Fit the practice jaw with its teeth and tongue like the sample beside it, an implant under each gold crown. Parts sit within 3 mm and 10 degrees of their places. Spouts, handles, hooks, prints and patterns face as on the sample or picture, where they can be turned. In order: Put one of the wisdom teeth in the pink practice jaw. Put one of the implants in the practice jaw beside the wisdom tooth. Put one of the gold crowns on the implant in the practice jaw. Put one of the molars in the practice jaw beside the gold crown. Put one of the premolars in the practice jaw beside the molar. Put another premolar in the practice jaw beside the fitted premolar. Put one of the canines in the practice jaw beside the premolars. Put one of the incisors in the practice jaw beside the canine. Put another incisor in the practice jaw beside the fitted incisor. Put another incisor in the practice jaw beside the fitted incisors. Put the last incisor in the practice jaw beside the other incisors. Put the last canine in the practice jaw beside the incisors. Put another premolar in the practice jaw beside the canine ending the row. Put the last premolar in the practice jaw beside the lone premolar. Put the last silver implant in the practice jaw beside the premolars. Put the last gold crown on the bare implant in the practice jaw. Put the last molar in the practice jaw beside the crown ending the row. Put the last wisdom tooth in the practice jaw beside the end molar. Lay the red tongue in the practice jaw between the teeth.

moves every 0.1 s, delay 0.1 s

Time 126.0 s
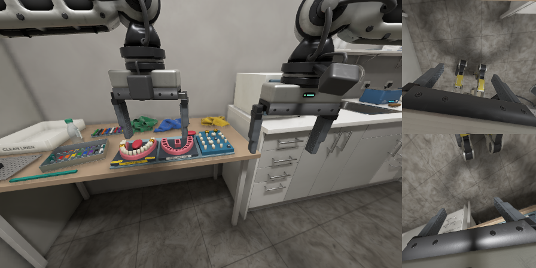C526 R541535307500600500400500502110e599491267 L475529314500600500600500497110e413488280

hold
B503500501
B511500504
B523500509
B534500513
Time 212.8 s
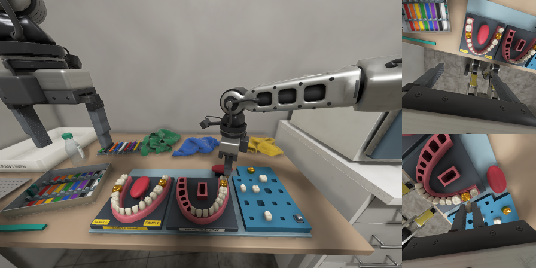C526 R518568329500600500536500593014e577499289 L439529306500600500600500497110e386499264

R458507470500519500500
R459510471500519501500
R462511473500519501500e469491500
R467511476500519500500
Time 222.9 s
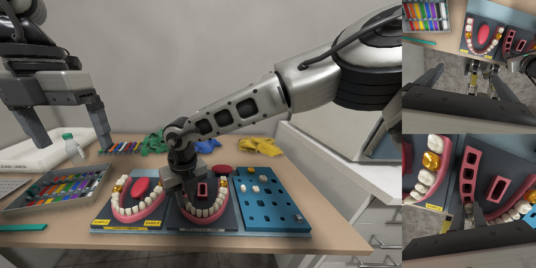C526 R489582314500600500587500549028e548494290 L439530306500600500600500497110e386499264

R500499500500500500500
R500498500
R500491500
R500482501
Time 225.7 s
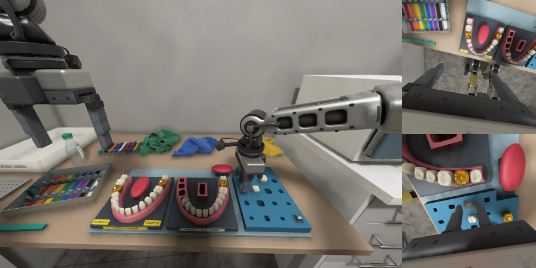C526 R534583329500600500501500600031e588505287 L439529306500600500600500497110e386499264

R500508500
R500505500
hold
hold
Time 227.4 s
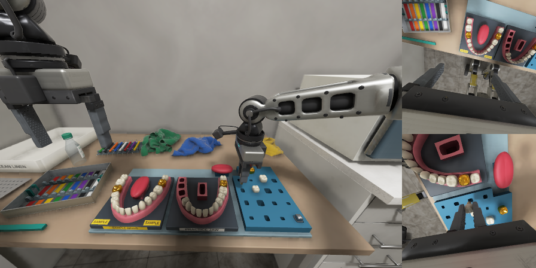C526 R530572328500600500509500600018e586500285 L439529306500600500600500497110e386499264

R467486492500519500500
R466488492500519500500e472485502
R466489492500520500500
R466489492500520500500
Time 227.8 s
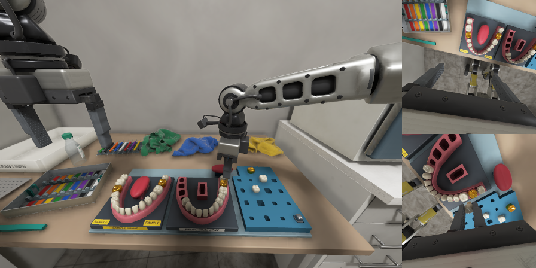C526 R517565325500600500536500593018e575494286 L439529306500600500600500497110e386499264

R466491492500519501500
R465492492500519501500
R465494492500520501500
R465498492500520500500
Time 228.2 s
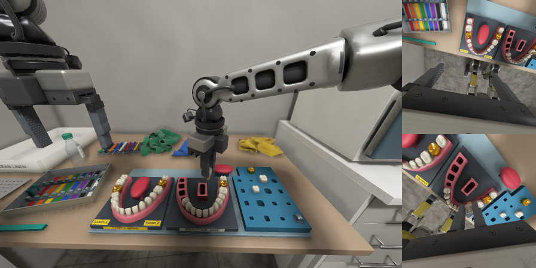C526 R502561322500600500561500579018e563490287 L439529306500600500600500497110e386499264

R467506493500519500500
R470514493500519500500
R482524496500520500500e477503501
R492531498500519500500
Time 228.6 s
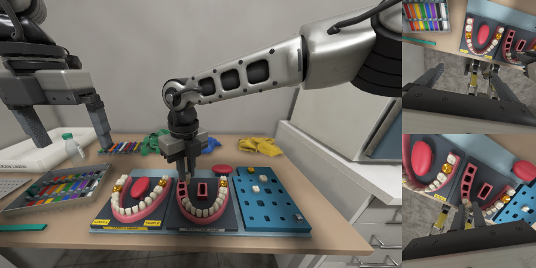C526 R488564319500600500581500558018e550490287 L439529306500600500600500497110e386499264

R498529500500515501500
R500522500500511500500
R501511500500506500500
hold
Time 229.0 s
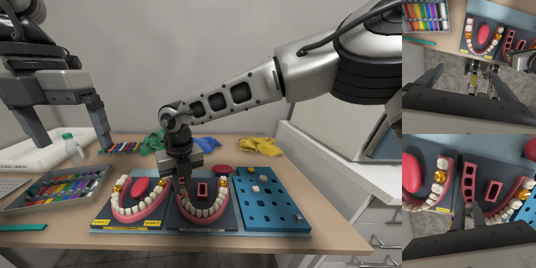C526 R486575318500600500592500538018e546492288 L439529306500600500600500497110e386499264

hold
hold
R500504500
R500508500
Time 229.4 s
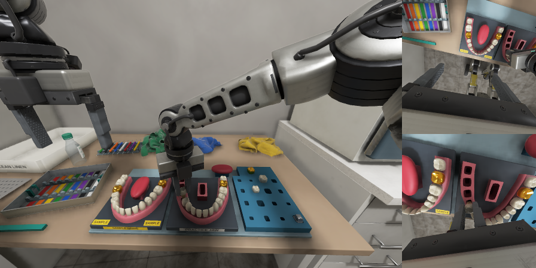C526 R486576318500600500593500537018e546493289 L439529306500600500600500497110e386499264

R500511499
R500512500
R500512500
R500515500
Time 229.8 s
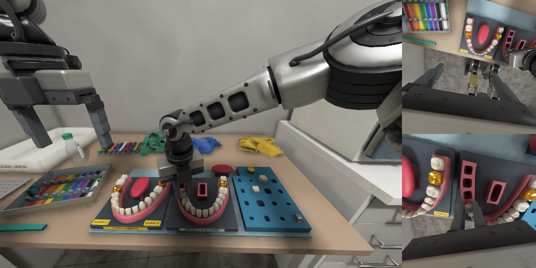C526 R486579318500600500593500537018e545494290 L439529306500600500600500497110e386499264

R501516499
R501515499
R501514499
hold
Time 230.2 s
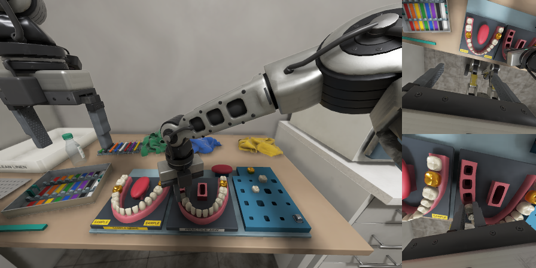C526 R486582319499600500593500537018e544496291 L439529306500600500600500497110e386499264

hold
R501507499
R501502499500500499510
R501501499
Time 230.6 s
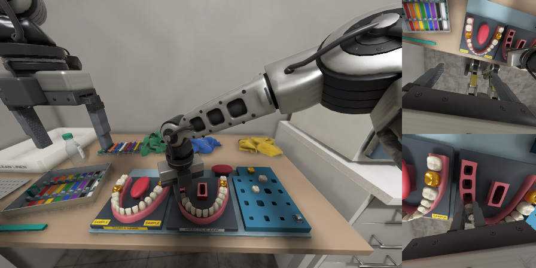C526 R486582318499600500593500537021e545495290 L439530306500600500600500497110e386499264

R500498500
R500490500
R500480500
R505469500500502500500
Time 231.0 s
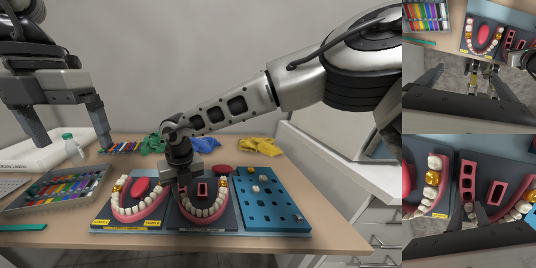C526 R486580318500600500593500537028e545495290 L439529306500600500600500497110e386499264

R513464498500504500497
R528471495500505500500e527479486
R541482493500506500500e536481485
R548493493499507500500e541486486
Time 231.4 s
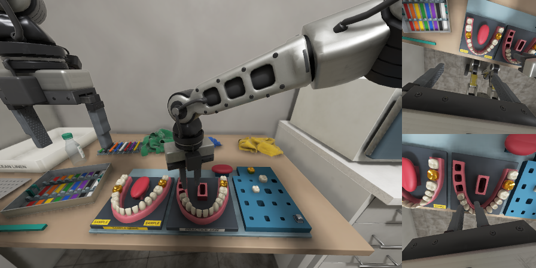C526 R495567317500600501595500531025e552487285 L439529306500600500600500497110e386499264

R550500493499507500500e541491486
R550505492500507500500
R550507492500507500497e544501488
R550508492499506499500e550513492
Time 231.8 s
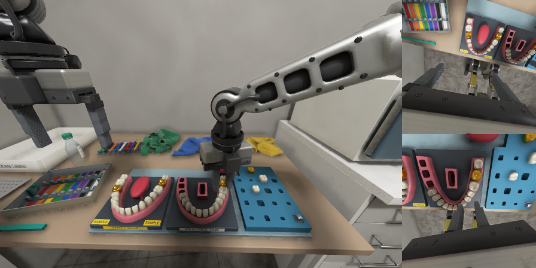C526 R516567313499600501598500521023e569483279 L439529306500600500600500497110e386499264

R550510492499506499500e555524494
R549512492500507500500e556531491
R548512493500507500500e554536487
R548514493500507499500e549536483
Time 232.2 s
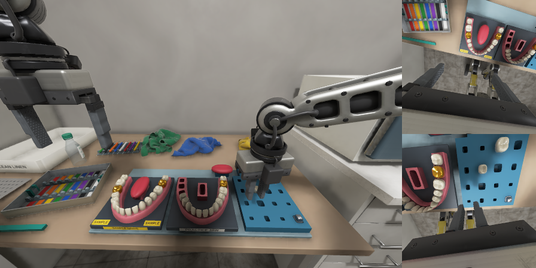C526 R537572309499600500599501511022e592491274 L439529306500600500600500497110e386499264

R548514493500506499500e544535478
R546514493500506499500e539535475
R543514493500507500500e533533473
R533512495500506500500e522523478
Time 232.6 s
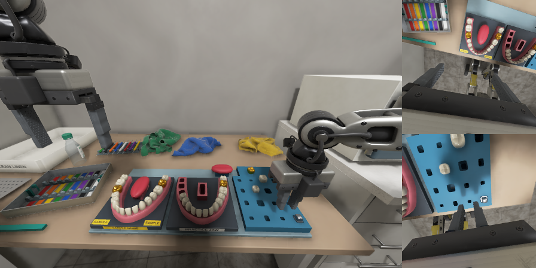C526 R556577306500600500600500502022e612507265 L439529306500600500600500497110e386499264

R522508496500504499500
R510505498
hold
R500500500
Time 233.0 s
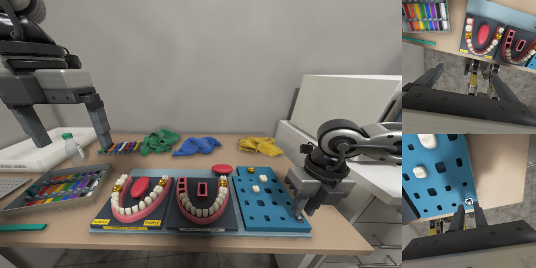C526 R564580305500600500600500497022e618514258 L439529306500600500600500497110e386499264

hold
R500501500
R500505500
R500509500e501507502
R500512500e502509502
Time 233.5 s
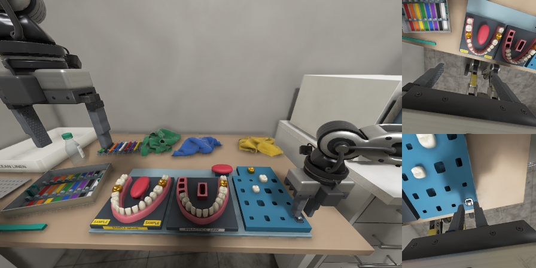C526 R564582305500600500600500497022e618514258 L439529306500600500600500497110e386499264

R500511500e502509502
R500508500
R500504500
R500502500
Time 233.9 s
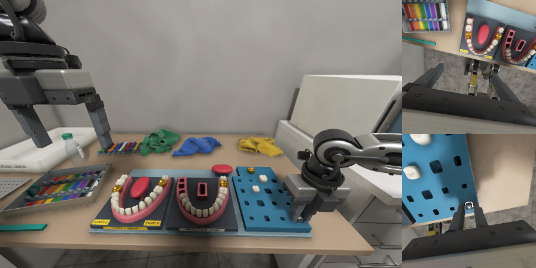C526 R564586305500600500600500497022e619517259 L439529306500600500600500497110e386499264

hold
R500500500500500501478
hold
hold
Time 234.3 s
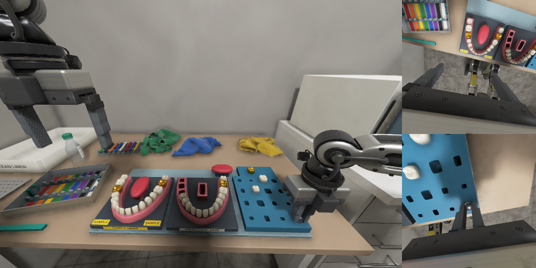C526 R564586305500600500600500497013e619518259 L439529306500600500600500497110e386499264

hold
R500496500
R500488500
R500480500
R500475500
